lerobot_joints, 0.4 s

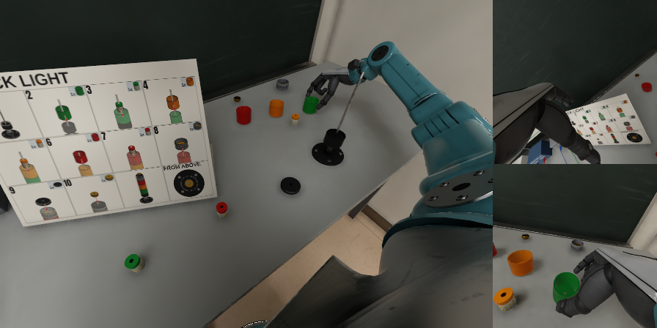R joints 39 69 -2 56 94 -64 -4, 547 -626 43, 19 46 -87, 92 -38 0, 42, tips 15 8 125, 15 86 126, 6 44 74. L joints 162 -18 -80 27 96 -109 47, 468 -68 501, 0 0 -100, -100 0 0, 96, tips 15 12 123, 21 -106 124, 4 -106 125. Torso joints 170. Base. Camera 192 -48 419, 52 -41 -75, -61 -79 0
{"right_j1.pos": 39.3, "right_j2.pos": 69.2, "right_j3.pos": -1.7, "right_j4.pos": 55.9, "right_j5.pos": 93.7, "right_j6.pos": -64.2, "right_j7.pos": -4.3, "right_grip.pos": 44, "right_thumb_x.pos": 15.4, "right_thumb_y.pos": 7.8, "right_thumb_z.pos": 124.6, "right_index_x.pos": 15.1, "right_index_y.pos": 86.2, "right_index_z.pos": 125.6, "right_middle_x.pos": 6.1, "right_middle_y.pos": 43.8, "right_middle_z.pos": 73.9, "left_j1.pos": 162.3, "left_j2.pos": -17.9, "left_j3.pos": -79.8, "left_j4.pos": 26.7, "left_j5.pos": 95.6, "left_j6.pos": -108.8, "left_j7.pos": 47.3, "left_grip.pos": 100, "left_thumb_x.pos": 15.2, "left_thumb_y.pos": 12.0, "left_thumb_z.pos": 123.1, "left_index_x.pos": 21.2, "left_index_y.pos": -105.7, "left_index_z.pos": 124.2, "left_middle_x.pos": 4.1, "left_middle_y.pos": -106.2, "left_middle_z.pos": 125.3, "t1.pos": 169.7, "forward.pos": 0.0, "left.pos": 0.0, "turn_left.pos": 0.0}

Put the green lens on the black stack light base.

{"right_j1.pos": 37.7, "right_j2.pos": 68.5, "right_j3.pos": -1.3, "right_j4.pos": 57.3, "right_j5.pos": 93.5, "right_j6.pos": -62.8, "right_j7.pos": -3.5, "right_grip.pos": 43, "right_thumb_x.pos": 15.4, "right_thumb_y.pos": 10.2, "right_thumb_z.pos": 124.6, "right_index_x.pos": 15.1, "right_index_y.pos": 84.3, "right_index_z.pos": 125.6, "right_middle_x.pos": 6.1, "right_middle_y.pos": 43.8, "right_middle_z.pos": 74.1, "left_j1.pos": 162.3, "left_j2.pos": -17.9, "left_j3.pos": -79.8, "left_j4.pos": 26.6, "left_j5.pos": 95.6, "left_j6.pos": -108.8, "left_j7.pos": 47.3, "left_grip.pos": 100, "left_thumb_x.pos": 15.2, "left_thumb_y.pos": 12.0, "left_thumb_z.pos": 123.1, "left_index_x.pos": 21.2, "left_index_y.pos": -105.7, "left_index_z.pos": 124.2, "left_middle_x.pos": 4.1, "left_middle_y.pos": -106.2, "left_middle_z.pos": 125.3, "t1.pos": 169.8, "forward.pos": 0.0, "left.pos": 0.0, "turn_left.pos": 0.0}
